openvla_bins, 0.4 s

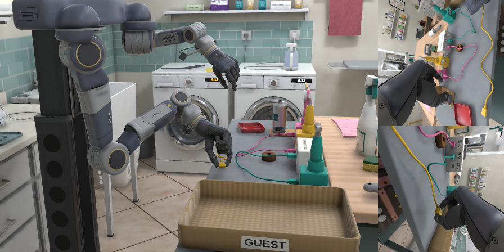R 97 111 1348, 8 86 -50, 100 -4 8, 3, tips 15 35 124, 15 62 125, 6 44 64, -9 41 57, -21 40 52. L 151 -144 1647, 36 80 48, -59 -21 78, 16, tips 15 -25 124, 15 -69 126, 6 -43 74, -10 -41 66, -21 -39 59. Base. Camera 517, -2 -96 -27

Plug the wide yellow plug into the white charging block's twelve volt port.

150 93 118 127 76 114 0 128 128 128 128 128 128 128 129 127 127 130 127 128 129 127 128 128 128 128 128 128 40 128 128 128 128 128 128 128 128 128 128 128 128 128 128 128 128 128 128
